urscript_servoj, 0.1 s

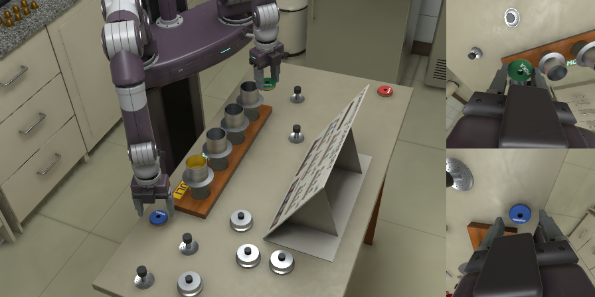R joints 28 44 35 85 -1 16 13, 398 -368 43, 0 0 -100, -64 -77 1, 76. L joints -18 2 34 122 -2 22 20, 306 109 206, -1 1 -100, 1 -100 -1, 50. Torso joints 831. Base. Camera 1329 -721 1137, -62 40 -67, 59 81 -7
servoj([0.4850, 0.7664, 0.6022, 1.4903, -0.0190, 0.2825, 0.2265]) # right
rq_move(49) # right
servoj([-0.3211, 0.0434, 0.5967, 2.1340, -0.0312, 0.3780, 0.3553]) # left
rq_move(119) # left
set_torso([0.831])
set_base([0.000, 0.000, 0.0000])

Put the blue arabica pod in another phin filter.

servoj([0.4858, 0.7658, 0.6025, 1.4913, -0.0160, 0.2819, 0.2227]) # right
servoj([-0.4720, 0.1345, 0.5810, 2.0312, 0.0143, 0.4018, 0.4631]) # left
rq_move(135) # left
set_base([0.000, 0.000, -0.0006])
